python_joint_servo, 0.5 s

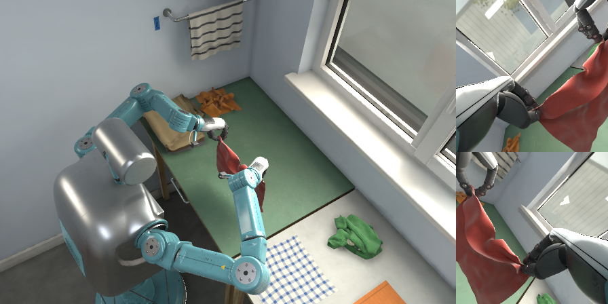R joints 136 64 -102 124 73 -59 52, 525 -211 1113, 28 9 -95, 91 28 30, 0, tips 14 35 125, 21 48 125, 4 51 126. L joints 108 22 -71 114 51 -96 73, 524 15 1113, 29 -6 -96, -94 19 -29, 0, tips 15 -39 123, 21 -54 125, 4 -55 124. Torso joints 238. Base. Camera -82 -724 2218, 41 47 -78, 78 -63 3
right.servo_j([2.369, 1.110, -1.787, 2.171, 1.273, -1.031, 0.915])
right.gripper.move(0.000)
right.move_thumb(0.014, 0.035, 0.125)
right.move_index(0.021, 0.048, 0.125)
right.move_middle(0.004, 0.051, 0.126)
left.servo_j([1.879, 0.378, -1.233, 1.997, 0.897, -1.671, 1.276])
left.gripper.move(0.000)
left.move_thumb(0.015, -0.039, 0.123)
left.move_index(0.021, -0.054, 0.125)
left.move_middle(0.004, -0.055, 0.124)
torso.move(0.238)
base.move(0.000, 0.000, 0.000)

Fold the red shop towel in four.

right.servo_j([2.367, 1.104, -1.788, 2.166, 1.272, -1.030, 0.916])
right.move_thumb(0.016, 0.049, 0.121)
right.move_index(0.020, 0.041, 0.123)
right.move_middle(0.005, 0.046, 0.123)
left.servo_j([1.876, 0.381, -1.233, 1.995, 0.896, -1.666, 1.273])
left.move_thumb(0.016, -0.044, 0.121)
left.move_index(0.021, -0.049, 0.123)
left.move_middle(0.004, -0.054, 0.124)
base.move(-0.097, -0.052, -0.114)
